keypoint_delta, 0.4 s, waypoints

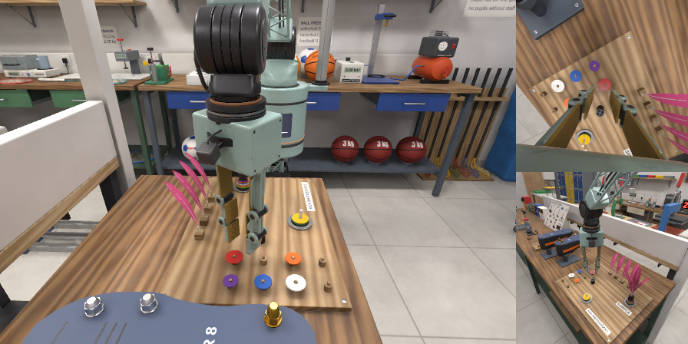R -30 350 413, 1 100 2, -79 0 61, 41. Camera 411, 0 46 89, 100 0 0

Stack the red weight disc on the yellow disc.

R484523489502501491495501497
